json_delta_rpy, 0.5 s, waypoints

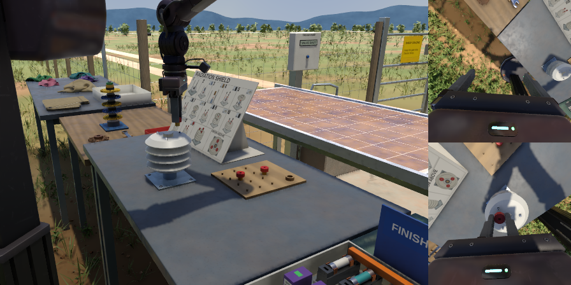R 378 -156 191, 0 -1 -100, -98 -21 0, 24. L 461 317 443, 0 0 -100, 0 -100 0, 110. Base. Camera -511 -593 440, 89 32 -32, 34 -94 0

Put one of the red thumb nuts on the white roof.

{"right": {"position": {"x": -15.3, "y": 48.1, "z": -4.0}, "rotation": {"roll": 0.5, "pitch": 0.1, "yaw": 31.0}, "grip": 0.00}, "left": {"position": {"x": 0.1, "y": 0.8, "z": -0.1}, "rotation": {"roll": 0.0, "pitch": -0.1, "yaw": 0.0}}}
